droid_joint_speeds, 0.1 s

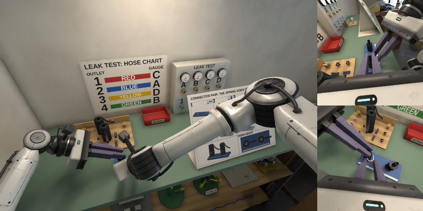R joints 91 16 -118 105 -142 57 -85, 522 16 47, 60 22 -77, 35 -94 0, 24. L joints 36 15 -18 73 79 -85 -70, 544 40 82, 5 -86 -52, -100 -5 -1, 12. Torso joints 385. Base. Camera 156 -20 552, 80 -19 -56, -23 -97 0

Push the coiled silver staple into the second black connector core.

[0.04, 0.09, -0.03, 0.02, 0.03, -0.17, -0.14, 0.86, 0.00, 0.00, 0.00, 0.00, 0.00, 0.00, 0.00, 0.93, 0.000, 0.000, 0.000, 0.00]
